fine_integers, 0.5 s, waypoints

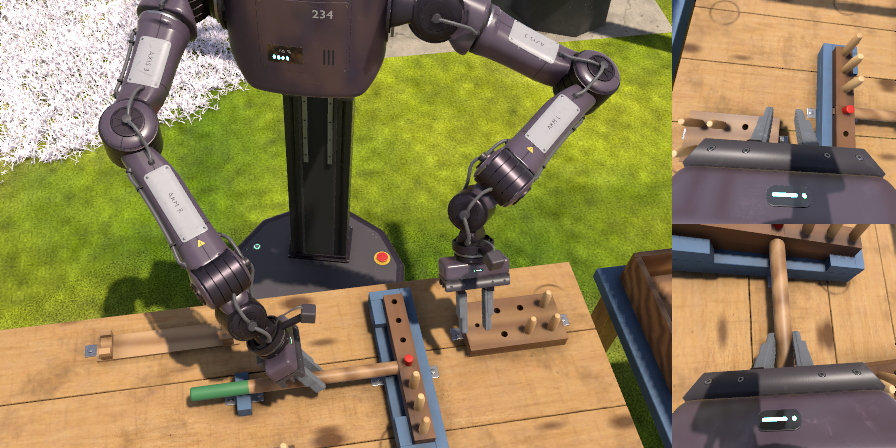R 612 76 42, 8 58 -81, 94 24 26, 23. L 513 342 110, 59 15 -80, 25 -97 1, 31. Camera 1174 151 1250, -60 -5 -80, -10 99 1
61196,7584,4211,-15982,-22288,-7814,2289,51261,34234,11024,-28839,-3731,-9697,3053

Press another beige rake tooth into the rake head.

61128,7753,4237,-15962,-22277,-7831,20,44174,44832,9505,-28843,-3717,-9683,3053
